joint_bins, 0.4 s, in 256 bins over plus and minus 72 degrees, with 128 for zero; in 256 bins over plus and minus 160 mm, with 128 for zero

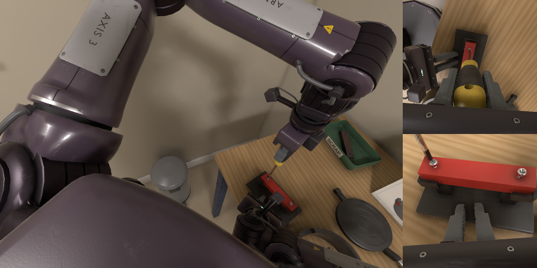R joints 56 25 -115 115 9 -92 -72, 385 -13 884, 72 -7 -69, -10 -100 0, 13. L joints 119 15 -112 102 -70 25 73, 440 21 1086, 0 0 -100, 97 -23 0, 33. Torso joints 805. Base. Camera 113 44 1507, 47 35 -81, 60 -80 0

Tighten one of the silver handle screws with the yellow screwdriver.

128 128 128 128 128 128 128 30 124 129 132 128 124 125 199 1 128 128 128 128
